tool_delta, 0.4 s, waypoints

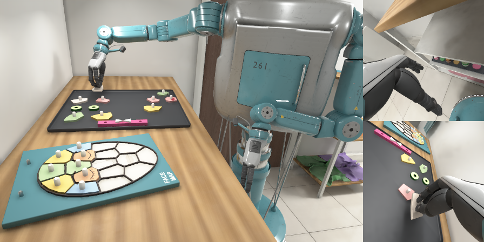R -351 314 1030, 0 100 0, -28 0 -96, 4, tips 15 37 125, 24 56 126, 6 56 126. L 250 500 662, 4 99 12, 31 -13 94, 96, tips 15 12 123, 21 -106 124, 4 -106 125. Base. Camera 1181, 2 42 91, 100 -6 0

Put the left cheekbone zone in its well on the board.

R559633491499501532496t501508498i499497499m500495498 L500500500 B500500500
